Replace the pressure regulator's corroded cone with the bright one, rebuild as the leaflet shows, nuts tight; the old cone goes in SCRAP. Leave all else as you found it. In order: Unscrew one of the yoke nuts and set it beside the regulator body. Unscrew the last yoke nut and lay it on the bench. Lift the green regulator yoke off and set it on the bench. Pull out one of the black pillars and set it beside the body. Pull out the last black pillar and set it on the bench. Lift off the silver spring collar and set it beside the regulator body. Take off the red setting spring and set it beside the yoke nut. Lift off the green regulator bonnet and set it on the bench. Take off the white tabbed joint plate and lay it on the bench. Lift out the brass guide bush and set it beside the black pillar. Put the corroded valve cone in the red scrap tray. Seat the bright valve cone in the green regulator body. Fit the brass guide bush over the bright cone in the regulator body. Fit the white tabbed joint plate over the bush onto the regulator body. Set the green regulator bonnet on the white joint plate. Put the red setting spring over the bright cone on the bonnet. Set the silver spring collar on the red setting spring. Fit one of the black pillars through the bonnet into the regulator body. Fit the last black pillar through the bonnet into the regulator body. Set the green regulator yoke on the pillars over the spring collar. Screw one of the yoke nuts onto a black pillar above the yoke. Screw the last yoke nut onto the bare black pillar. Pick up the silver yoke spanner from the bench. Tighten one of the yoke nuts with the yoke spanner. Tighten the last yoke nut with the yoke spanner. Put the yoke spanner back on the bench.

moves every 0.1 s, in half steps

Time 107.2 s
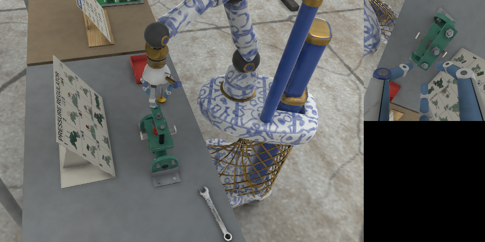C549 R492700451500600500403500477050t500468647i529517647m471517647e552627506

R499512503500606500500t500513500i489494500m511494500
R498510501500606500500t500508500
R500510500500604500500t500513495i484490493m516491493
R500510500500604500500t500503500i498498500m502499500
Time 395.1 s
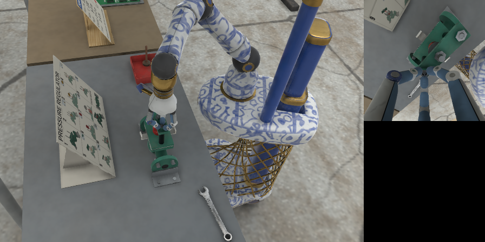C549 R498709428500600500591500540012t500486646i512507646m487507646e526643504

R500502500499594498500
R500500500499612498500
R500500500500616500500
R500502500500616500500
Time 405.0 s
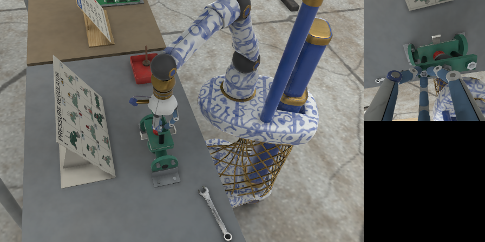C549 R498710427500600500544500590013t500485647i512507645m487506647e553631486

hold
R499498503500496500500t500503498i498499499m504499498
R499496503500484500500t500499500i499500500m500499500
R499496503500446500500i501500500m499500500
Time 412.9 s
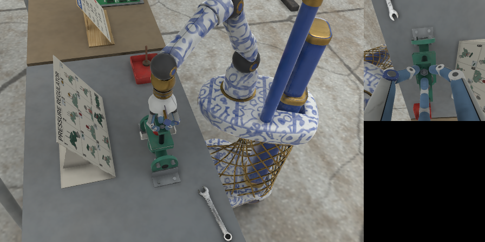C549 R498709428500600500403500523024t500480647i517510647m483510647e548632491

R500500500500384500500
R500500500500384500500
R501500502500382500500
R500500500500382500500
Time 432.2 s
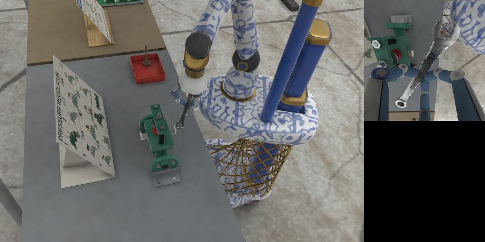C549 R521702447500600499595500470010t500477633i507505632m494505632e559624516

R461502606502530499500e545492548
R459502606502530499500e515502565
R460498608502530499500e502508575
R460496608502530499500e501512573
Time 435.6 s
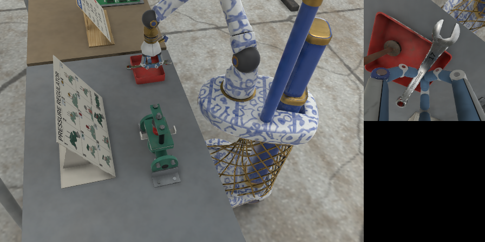C549 R483749549500600500526500403010t500477633i507505632m494505632e552646568

R501508496
R503510495
R503510495
R503508495
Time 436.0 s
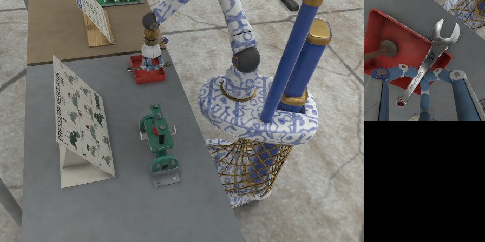C549 R483751548500600500526500403010t500477633i507505632m494505632e551647568

R501508497
R500508500
R500508500498500501500
R500508500
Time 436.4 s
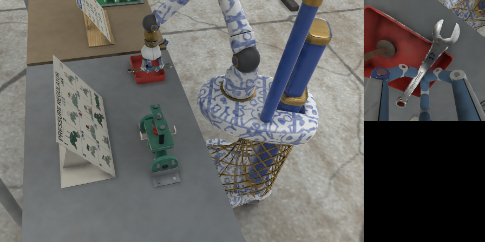C549 R483753548500600500526500403010t500477633i507505632m494505632e550647568

R500508500
R499506498
R500504500
R500504500
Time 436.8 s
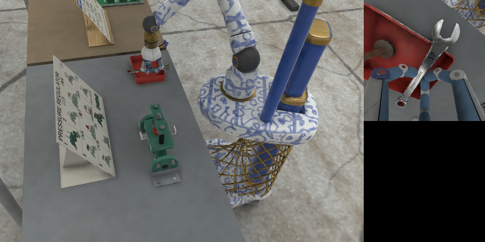C549 R483755548500600500526500403010t500477633i507505632m494505632e549648569

R500504500
R500504500
R500498500
R500498500
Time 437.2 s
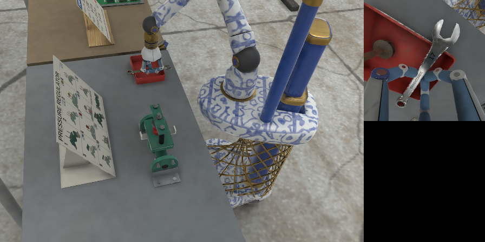C549 R483755548500600500526500403010t500477633i507505632m494505632e549648569

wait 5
R502500499t500504498i499498498m501498498
Rt500500499i508503500m492503500
Rt500496500i516508500m484508500
Rt500495501i517508501m482509501
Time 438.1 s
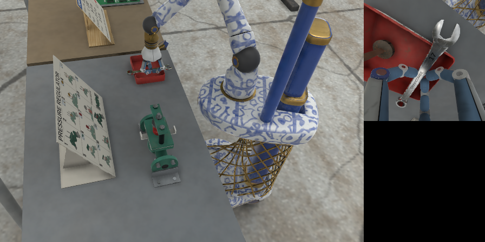C549 R483755548500600500526500403019t500476632i513508632m488507632e549648569

Rt500495500i512507501m486507500
Rt500498500i506503501m493504500
R501500502i502501500m498501500
R499500503497500499500
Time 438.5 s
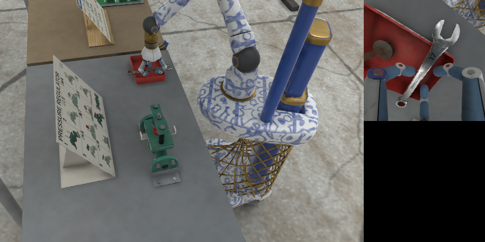C549 R483755548500600500526500403041t500472633i524514633m475514632e549648569

R499500503495500497500
R499500503493500498500
R499500504493500498500
R499502504493500498500
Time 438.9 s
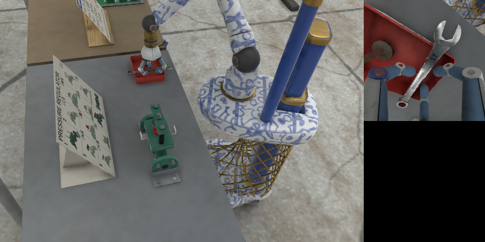C549 R483755549501600495526495404040t500472633i524514632m476514632e549650571

R499502503494500500500
R499500503496500499500
hold
hold
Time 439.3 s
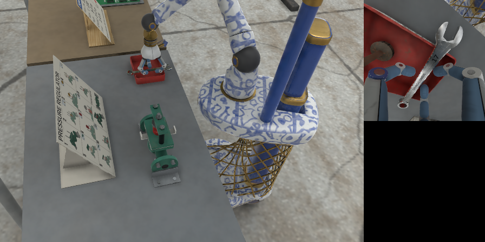C549 R483756549502600492526492404040t500472633i524514632m476514632e550652573

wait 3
R502500499
hold
hold
R499500498
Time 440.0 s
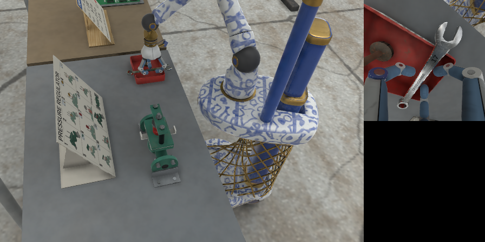C549 R483756549502600492526492404040t500472633i524514632m476514632e550652573

hold
R500500500
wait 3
Rt500506500i496498500m504498500
hold
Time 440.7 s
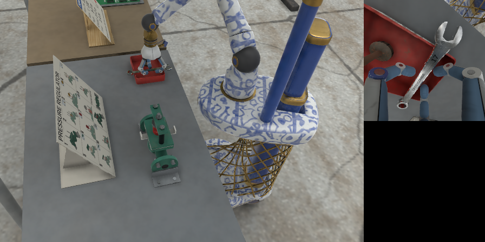C549 R483756549502600492526492404039t500473633i524514632m476514633e550652573

Rt500505500i496498500m504498500
Rt500503500i496498500m504498500
Rt500502500i496498500m504498500
Rt500503500i496498500m504498500
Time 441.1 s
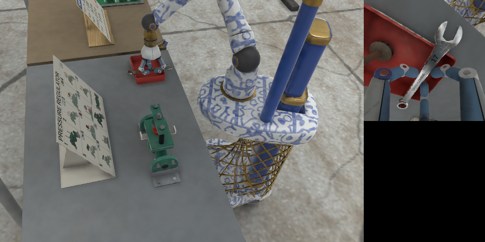C549 R483756549502600492526492404028t500479633i519511633m481511633e550652573

Rt500501500i496497500m504497500
Rt500498499i496497500m504497500
Ri496497500m504497500
Ri495497500m505497500
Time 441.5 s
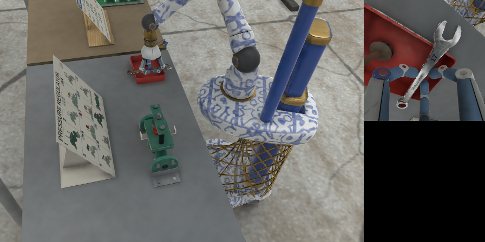C549 R483756549502600492526492404022t500477633i515509633m485509633e550652573

Ri495497500m505497500
Ri495497499m505497499
Rt500501500i495497499m505497499
Ri495496499m505497499
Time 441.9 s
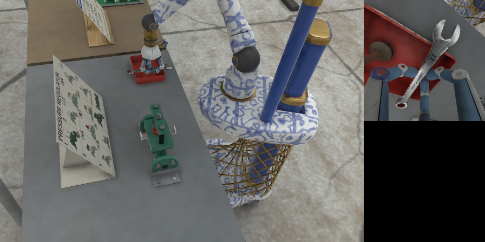C549 R483756549502600492526492404016t500476633i510507633m490506633e550652573

Rm504497500
Ri496496500m504496500
Rt500504499i499498499m501498499
R500502500t500506498i497497497m503497497
Rt500508496i494496494m505496494
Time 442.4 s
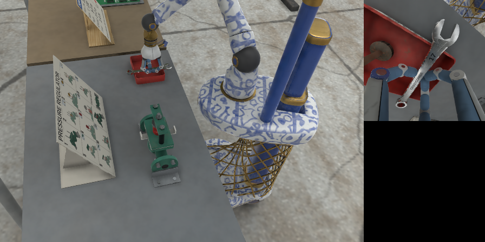C549 R483756549502600492526492404012t500476633i507505633m493505633e550652573

Rt500509496i493495494m507495494
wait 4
R500500500
R500498500
R500494500
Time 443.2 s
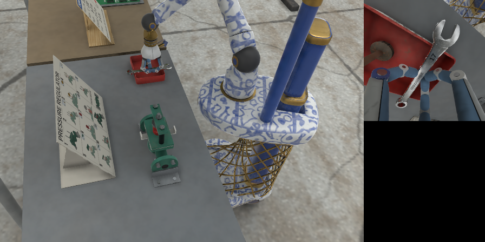C549 R483755549502600492526492404011t500477633i507506633m493506633e550652573

R502488499
R502486499
R500486500
R498488501
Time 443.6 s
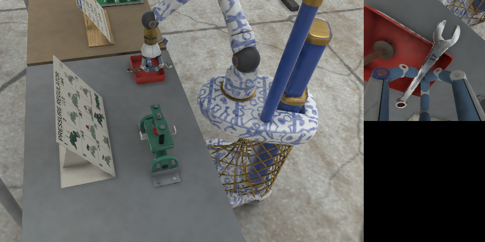C549 R483753549502600492526492404011t500478633i507506633m493506633e551651572

R500494500
hold
hold
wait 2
R499500498504500501500
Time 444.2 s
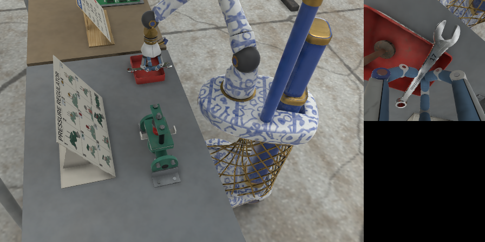C549 R483753549502600492526492404011t500478633i507506633m493506633e551650572

R501504497512500504500
R503506495514500504500
R503508497509500501500
R500506500
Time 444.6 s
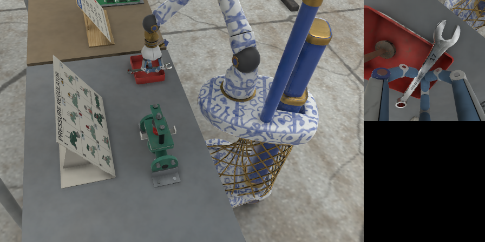C549 R483754548500600500526500403011t500478633i507506633m493506633e550648568

R500504500
R501504497
R501504497
R500504500
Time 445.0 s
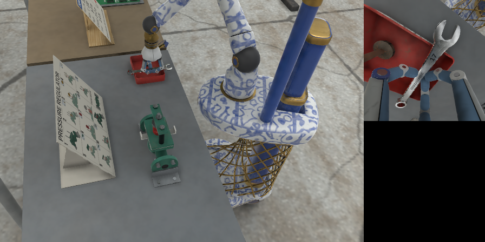C549 R484755548500600500526500403011t500478633i507506633m493506633e549648568

R500504500
R500504500
R500498500
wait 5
R500500500t500506497i495495495m506495495
Rt500502498i502499497m498499497
